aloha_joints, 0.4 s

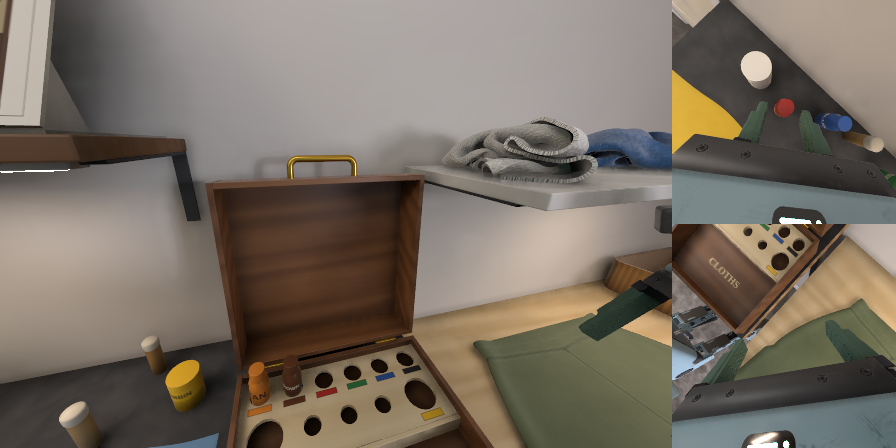R joints 55 88 18 129 123 -95 -13, 350 -336 179, 21 40 -89, 88 -47 -1, 110. L joints 133 93 -85 85 -106 77 -152, 468 720 84, 41 30 -86, 59 -81 0, 45. Torso joints 304. Base. Head -9 20. Camera 238 -14 395, 93 -14 -34, -15 -99 0
[2.316, 1.628, -1.487, 1.487, -1.842, 1.338, -2.657, 0.41, 0.965, 1.535, 0.307, 2.246, 2.145, -1.657, -0.233, 1.00, 0.304, 0.000, 0.000, 0.000, -0.149, 0.350]

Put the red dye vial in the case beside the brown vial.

[2.293, 1.605, -1.502, 1.449, -1.841, 1.295, -2.661, 0.41, 0.965, 1.536, 0.307, 2.246, 2.145, -1.657, -0.233, 1.00, 0.304, 0.000, 0.000, 0.000, -0.149, 0.350]
